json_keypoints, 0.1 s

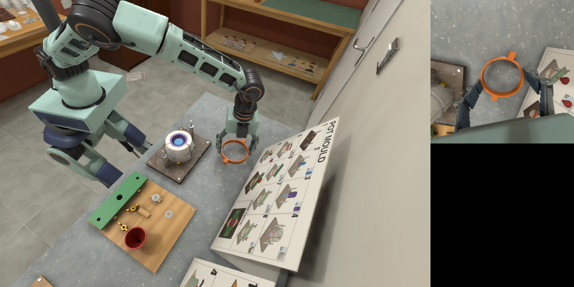R 622 -48 890, 0 -1 -100, 99 17 0, 103. Base. Camera 602 -495 1482, -8 61 -79, 98 20 6
{"arm": {"points": [622.4, -47.3, 1009.8, 561.9, -58.4, 889.8, 683.0, -38.1, 889.7]}, "base": [0.0, 0.0, 0.000]}

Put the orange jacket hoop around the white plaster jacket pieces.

{"arm": {"points": [605.1, -51.6, 1054.5, 546.6, -55.0, 934.5, 663.5, -50.2, 934.4]}, "base": [0.0, -0.1, 0.000]}
